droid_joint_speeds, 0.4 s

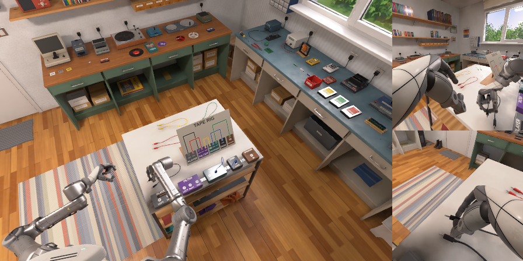R joints 54 7 -40 65 65 -74 0, 653 101 48, -42 10 -90, 54 82 -17, 0, tips 18 40 122, 19 62 123, 7 48 68, -11 46 60. L joints 4 59 -17 137 21 -43 80, 562 254 252, 39 -59 -71, -91 -16 -37, 14, tips 16 -29 122, 18 -72 124, 7 -47 80, -11 -44 71. Torso joints 799. Base. Camera 115 -362 1408, 59 15 -79, 22 -97 -2

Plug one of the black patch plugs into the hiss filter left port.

[0.13, 0.20, 0.03, 0.52, 0.09, -0.16, 0.28, 1.00, 0.000, 0.011, -0.004, 0.003, -0.009, -0.004, 0.000, 0.002, 0.000, 0.000, 0.000, 0.000, 0.00, 0.00, 0.00, 0.00, 0.01, 0.00, 0.00, 0.86, 0.000, 0.000, 0.000, 0.000, 0.000, 0.000, 0.000, 0.000, 0.000, 0.000, 0.000, 0.000, -0.002, 0.000, 0.000, 0.000]
